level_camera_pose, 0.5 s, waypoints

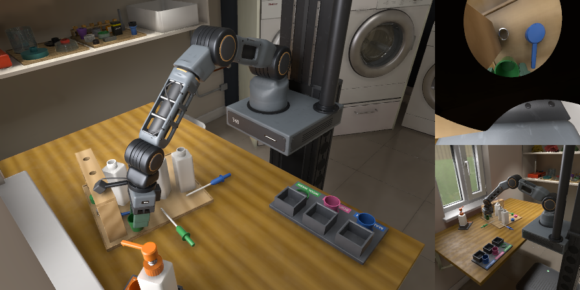R -242 598 581, -24 97 -10, -38 0 93, 42. Base. Camera 647, -3 55 84, 100 5 0
R439650395476597490462500593042 B500500500

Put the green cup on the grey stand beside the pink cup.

R440648395476597490462500593037 B501500500
